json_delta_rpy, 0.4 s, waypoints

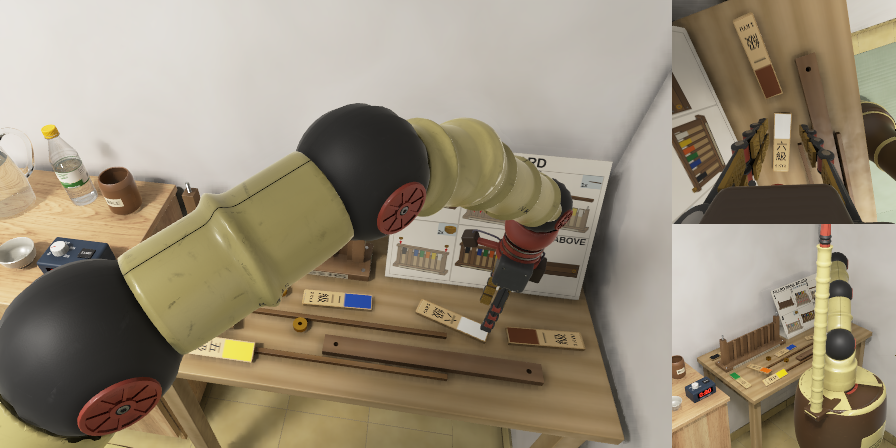R 548 -535 867, -1 2 -100, -96 26 1, 50. Base. Camera 21 -311 1605, 69 10 -72, 15 -99 0

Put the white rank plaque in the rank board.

{"arm": {"position": {"x": 2.8, "y": -16.1, "z": -29.3}, "rotation": {"roll": -1.0, "pitch": -0.4, "yaw": -4.1}}, "base": {"forward": -0.1, "left": -0.2, "turn_left": 0.0}}
